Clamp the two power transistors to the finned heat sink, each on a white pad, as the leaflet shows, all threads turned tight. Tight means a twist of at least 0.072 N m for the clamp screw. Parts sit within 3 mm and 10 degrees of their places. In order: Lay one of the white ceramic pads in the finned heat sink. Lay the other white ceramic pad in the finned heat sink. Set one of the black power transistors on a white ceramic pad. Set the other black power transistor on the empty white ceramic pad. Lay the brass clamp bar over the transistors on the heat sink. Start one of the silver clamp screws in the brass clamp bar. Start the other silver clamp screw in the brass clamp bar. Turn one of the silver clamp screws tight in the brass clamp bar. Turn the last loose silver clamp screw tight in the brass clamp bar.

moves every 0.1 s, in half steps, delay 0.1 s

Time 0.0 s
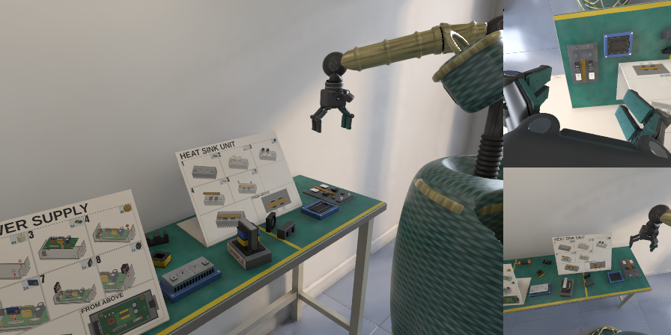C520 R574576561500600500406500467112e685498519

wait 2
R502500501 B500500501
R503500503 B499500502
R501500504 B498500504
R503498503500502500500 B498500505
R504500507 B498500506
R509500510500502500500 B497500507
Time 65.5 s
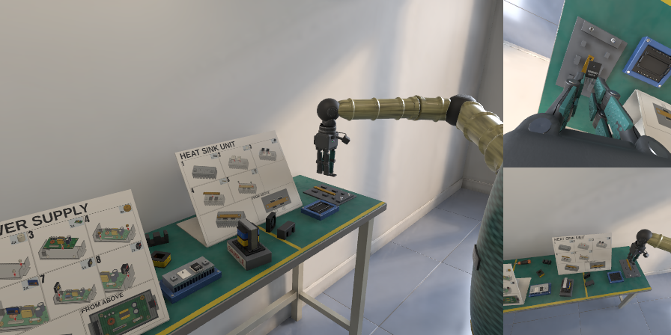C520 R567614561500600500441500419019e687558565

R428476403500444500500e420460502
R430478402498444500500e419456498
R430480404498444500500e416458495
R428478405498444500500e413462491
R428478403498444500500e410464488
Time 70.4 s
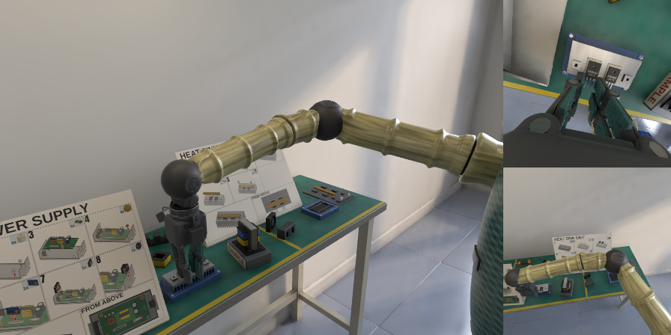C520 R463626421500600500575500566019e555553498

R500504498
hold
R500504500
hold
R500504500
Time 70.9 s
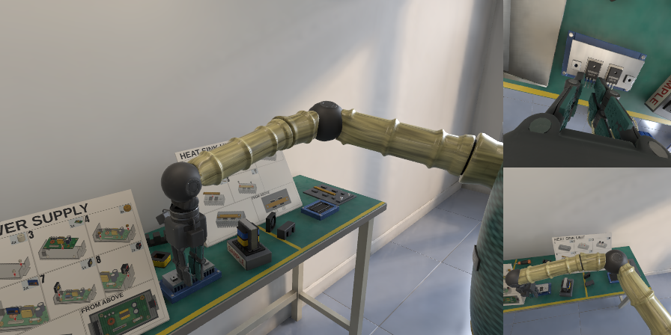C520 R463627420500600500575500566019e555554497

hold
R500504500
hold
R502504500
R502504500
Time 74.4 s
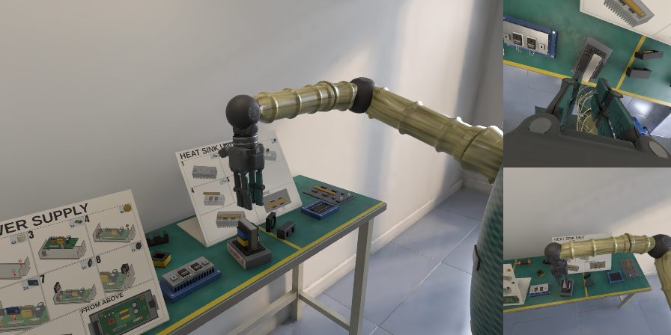C520 R504597462507599491576501565026e599541542

R581494597494502493500e599516564
R579498598494500493500e600524559
R577500600497500495500e598524551
R575504600497500495500e601524547
R574504603494500493500e599524541
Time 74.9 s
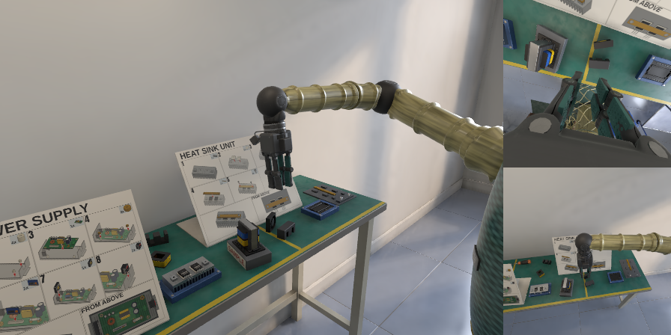C520 R525595489510598486577501564026e626547558

R572508603494500493500e598526535
R572512603496500493500e594528530
R570516604497500495500e591530524
R568516604497502495500e590530520
R567516607497502495500e584530516
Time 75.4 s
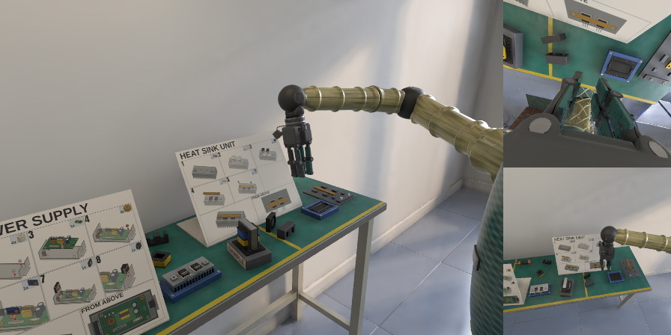C520 R542598514514597481577501564026e647553564

R566518605494500493500
R566518603
R564518605497500495500
R564520603497500495500e561528503
R564526603497500495500
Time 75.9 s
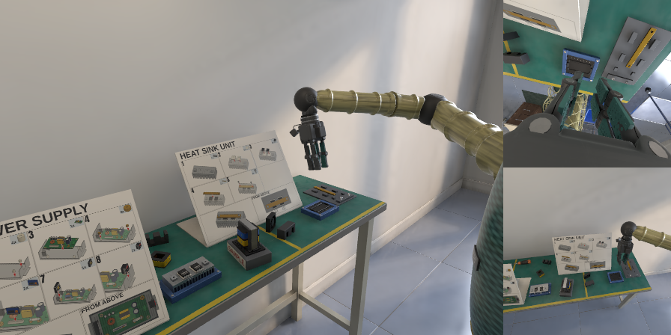C520 R562603545519595476577501563026e672562567

R559546594497500495500
R549572578497500495500
R532586552497500495500
R515582525497500495500
R504562507
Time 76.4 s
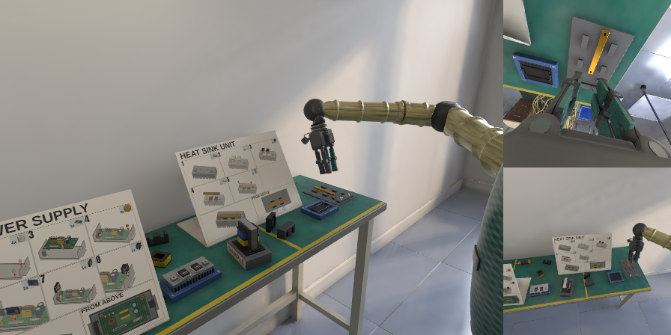C520 R574617565522593472578501563026e681567567

R500538500
R500516498
R500506498
hold
hold
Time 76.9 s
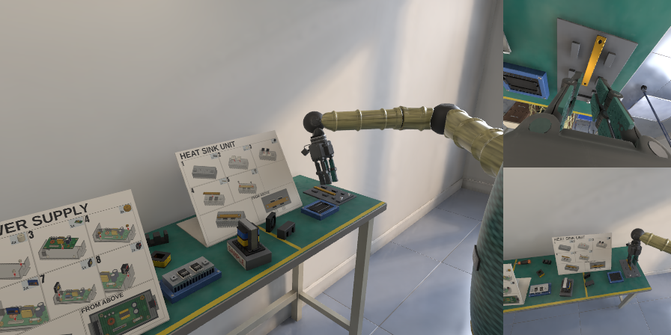C520 R575627566523593471578500563026e681569567

hold
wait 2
R499500496
R499498496
hold
hold
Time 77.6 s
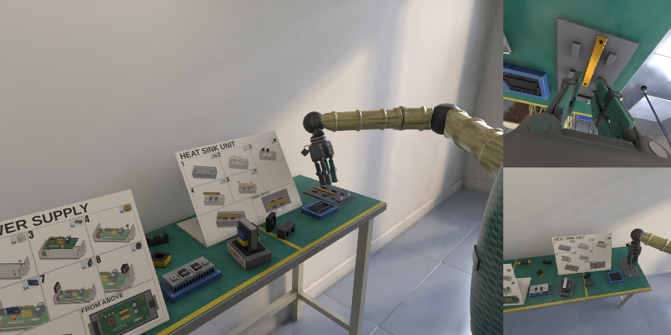C520 R575627566523593471577500563026e681569567

hold
R501508496
R501516496
R501522496500502498500
R501524496e498510500
R501522496e500510500
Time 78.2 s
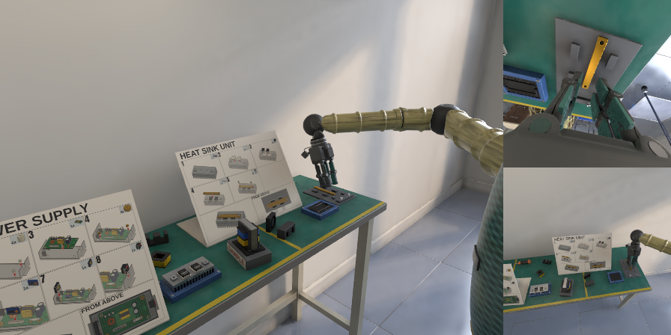C520 R575630566524593471578500563026e680569567

R500516498e500506500
R500508498e498502500
R500504498e504504501
R500502500
hold
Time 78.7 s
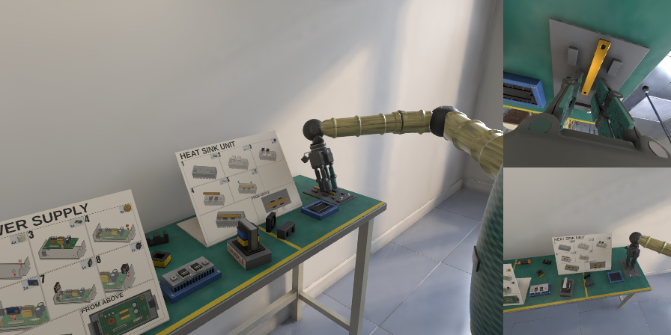C520 R575634565524593471578500563026e680571568

hold
R500500498500500502481
hold
R500498498500500500500
R500498498
